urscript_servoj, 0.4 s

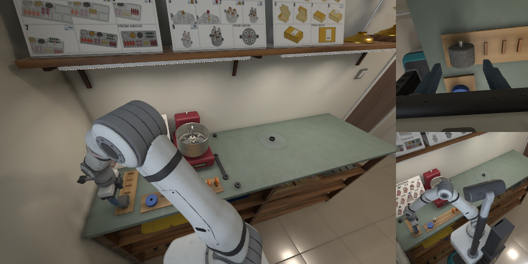R joints -49 33 105 0 42 -37, 404 401 105, 0 0 -100, 100 -7 0, 69. Torso joints 548. Base. Camera 6 127 731, 75 -21 -63, -27 -96 0
servoj([-0.8633, 0.5704, 1.8249, -0.0025, 0.7410, -0.6385])
rq_move(95)
set_torso([0.548])
set_base([0.000, 0.000, 0.0000])

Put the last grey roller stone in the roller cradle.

servoj([-0.8644, 0.6266, 1.8324, -0.0086, 0.6854, -0.6415])
